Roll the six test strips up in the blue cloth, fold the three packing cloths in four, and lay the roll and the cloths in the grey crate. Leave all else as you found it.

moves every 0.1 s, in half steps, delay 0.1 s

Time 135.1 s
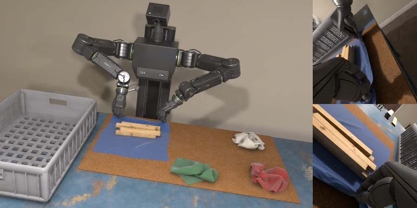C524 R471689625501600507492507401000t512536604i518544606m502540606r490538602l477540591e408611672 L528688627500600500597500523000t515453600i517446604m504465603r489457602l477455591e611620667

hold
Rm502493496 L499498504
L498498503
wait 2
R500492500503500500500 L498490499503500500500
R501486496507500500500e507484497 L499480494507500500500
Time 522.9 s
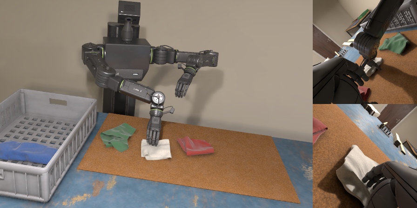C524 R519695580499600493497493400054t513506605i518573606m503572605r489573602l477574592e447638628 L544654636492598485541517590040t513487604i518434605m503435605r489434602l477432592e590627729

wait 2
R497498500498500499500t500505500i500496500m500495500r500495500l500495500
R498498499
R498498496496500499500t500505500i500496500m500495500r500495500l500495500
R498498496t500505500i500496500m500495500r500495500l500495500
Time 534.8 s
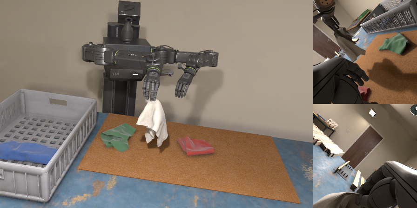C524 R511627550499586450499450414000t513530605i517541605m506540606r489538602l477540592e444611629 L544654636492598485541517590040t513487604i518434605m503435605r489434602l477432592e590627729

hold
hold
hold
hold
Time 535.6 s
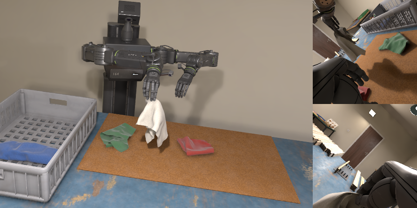C524 R511627550499586450499450414000t513530605i517541605m506540606r489538602l477540592e444611629 L544654636492598485541517590040t513487604i518434605m503435605r489434602l477432592e590627729

hold
hold
hold
hold
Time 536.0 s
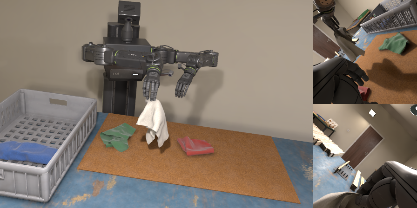C524 R511627550499586450499450414000t513530605i517541605m506540606r489538602l477540592e444611629 L544654636492598485541517590040t513487604i518434605m503435605r489434602l477432592e590627729

hold
hold
hold
hold
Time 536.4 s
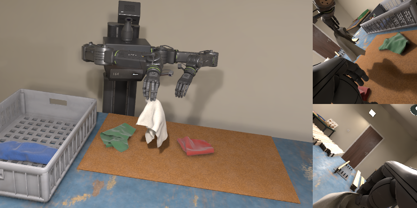C524 R511627550499586450499450414000t513530605i517541605m506540606r489538602l477540592e444611629 L544654636492598485541517590040t513487604i518434605m503435605r489434602l477432592e590627729

hold
hold
hold
hold
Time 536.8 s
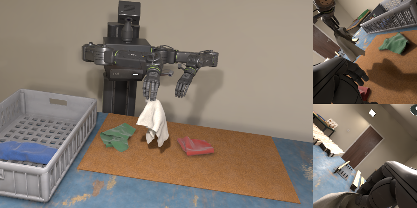C524 R511627550499586450499450414000t513530605i517541605m506540606r489538602l477540592e444611629 L544654636492598485541517590040t513487604i518434605m503435605r489434602l477432592e590627729

hold
hold
hold
hold
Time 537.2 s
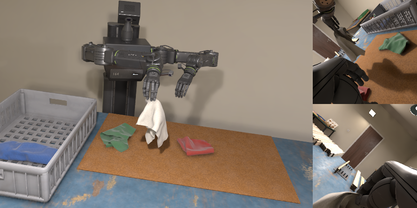C524 R511627550499586450499450414000t513530605i517541605m506540606r489538602l477540592e444611629 L544654636492598485541517590040t513487604i518434605m503435605r489434602l477432592e590627729

hold
R496510499 L500498503
R495522497503500500500 L503498502
R496544495506502499500 L507498505
R497556500507504500500 L509496504
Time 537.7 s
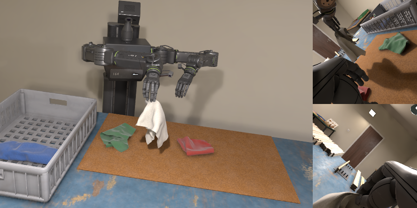C524 R511628550499587450499450413000t513530605i517541605m506540606r489538602l477540592e444612629 L544654636492598485541517590040t513487604i518434605m503435605r489434602l477432592e590627729

R500564517507504500500 L513496506
R501562537510504500500e491520491 L515496506500498500500
R502556553510502500500e483512490 L519496508
R503550561510502500500e486506492 L521496508
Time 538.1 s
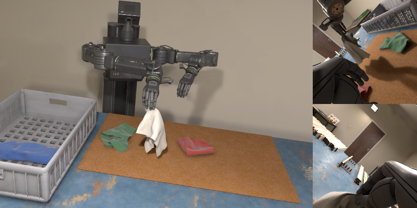C524 R511639552498589454497454411000t513530605i517541605m506540606r489538602l477540592e444616628 L547654637492598485541517590040t513487604i518434605m503435605r489434602l477432592e590628731

R504548564510502500500e488496496 L524496507
R504550564513502499500e493488500 L527494507500498500500
R502550563513500499500e497482500 L529494508
R500552562513500499500e499476504 L527494510
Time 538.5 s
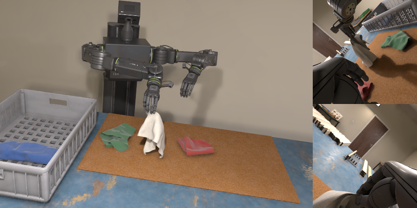C524 R512648562498591459496459409000t513530605i517541605m506540606r489538602l477540592e441616627 L551653638492598485540517590040t513487604i518434605m503435605r489434602l477432592e590628733

R500552559513500499500e504480505 L526496508498498499500
R500554559513500499500e505490503 L524496507
R502554560513500499500e504504501 L524496507
R502556560513500499500e507508500 L521496508
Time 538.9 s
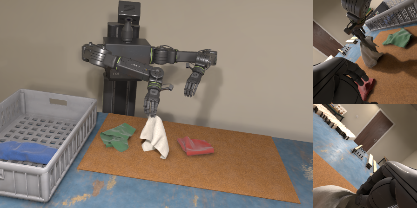C524 R513657572499594466496466406000t513530605i517541605m506540606r489538602l477540592e440612627 L556653639492598484539518590040t513487604i518434605m503435605r489434602l477432592e590628736

R501556557514500500500e510506503 L521494508501498498500
R501556557514500500500e512504504 L518494506
R501554557514500500500e510510503 L518496506
R501556557517500500500e512514501 L515496506
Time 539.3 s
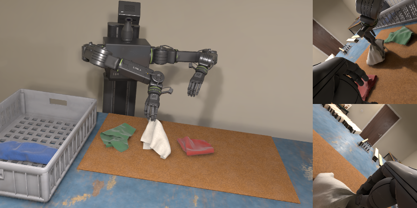C524 R514667583499596473496473404000t513530605i517541605m506540606r489538602l477540592e441613627 L560652640493598484538517591040t513487604i518434605m503435605r489434602l477432592e589628738

R502556556517500500500e512520501 L513496506
R501556554517500500500e510522500 L511496505
R502554553516500499500e510524500 L511498505
R501550547516500499500e510524500 L509498504500498500500
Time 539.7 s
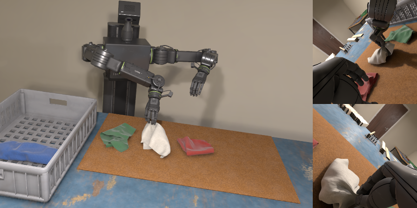C524 R514677592499598482496482402000t513530605i517542605m506540606r489538602l477540592e442616627 L563652640493599484538517591040t513487604i518434605m503435605r489434602l477432592e589628739

R501542540513500499500 L509498504
R500534534510500500500 L508496503
R499526526508500499500 L505496503
R499518519506500499500
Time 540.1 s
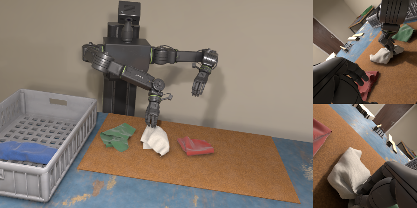C524 R515685600499599490496490401000t513530605i517542605m506540606r489538602l477540592e444619627 L565652641493599484538517591040t513487604i518434605m503435605r489434602l477432592e589628740

R499510512 L499498502
R498504506503500500500
hold
R497498500
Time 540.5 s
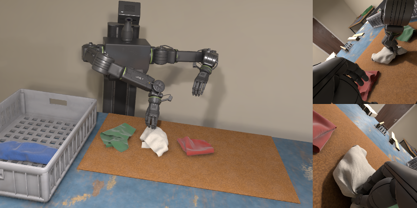C524 R515688602500600492496492400000t513530605i517542605m506540606r489538602l477540592e444621627 L566652641493599484538517591040t513487604i518434605m503435605r489434602l477432592e589628740

hold
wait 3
R500498500
hold
R499498502
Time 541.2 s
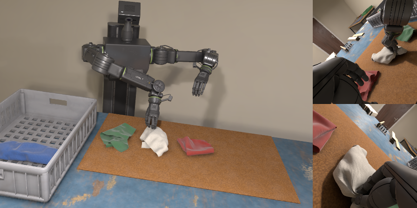C524 R515688602500600493496493400000t513530605i517542605m506540606r489538602l477540592e444621627 L566652641493599484538517591040t513487604i518434605m503435605r489434602l477432592e589628740

hold
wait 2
R498494503t502522491i499490495m498494496r500503501l499503501
R498490506t501504498i501506501m498508500r499514502l497514503
R497486508t500482500i501526502m498525502r498528502l497527502e505486503
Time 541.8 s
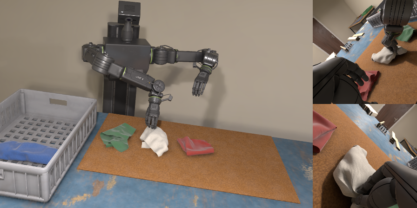C524 R515688602500600493496493400000t512531605i516543606m504541606r489540603l476542593e444621627 L566652641493599484538517591040t513487604i518434605m503435605r489434602l477432592e589628740

R497486508t500474500i501528500m500531500r499530500l502526499e507484505
R497486508t500474500m500524499r501518498l502519497e507484505
R499488509t500487499i500511498r502508498l502509498e507488505
R499488509r501505498l501506498e507488505
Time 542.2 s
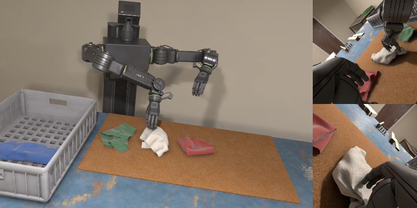C524 R515685603500600493496493400051t513507605i517570606m503571606r489570603l476568594e444618628 L566652641493599484538517591040t513487604i518434605m503435605r489434602l477432592e589628740

R499488509m500501499l501506498
R497486508l500506498
R497486508r500501500
R498486506
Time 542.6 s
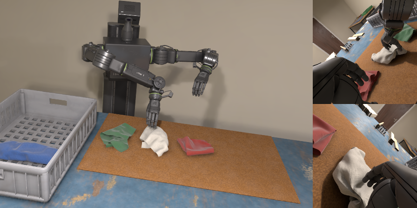C524 R515684605500600493496493400055t513505604i518573605m503573605r489574602l478572593e444616628 L566652641493599484538517591040t513487604i518434605m503435605r489434602l477432592e589628740

R498488503e502488504
R499490502
R497494500
hold
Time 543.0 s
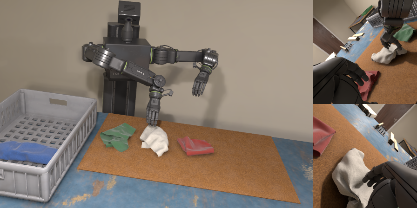C524 R515682605500600493496493400055t513505604i518573605m503573605r489574602l478572592e444614628 L566652641493599484538517591040t513487604i518434605m503435605r489434602l477432592e589628740

hold
R496488499499498502500
R493476495497494500500
R489456492497490500500
R485442487496484499500e468462497
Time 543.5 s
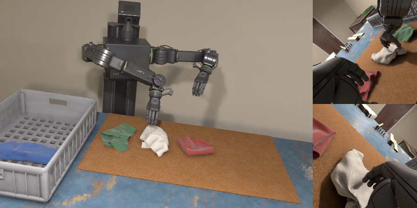C524 R515680605499600493497493400055t513505604i518573605m503573605r489574602l478572592e444613628 L566652641493599484538517591040t513487604i518434605m503435605r489434602l477432592e589628740

R478434482496476499500e459438503
R475434477496470499500e450434504
R471444475498466499500e444448500
R471456475498464499500e438474490
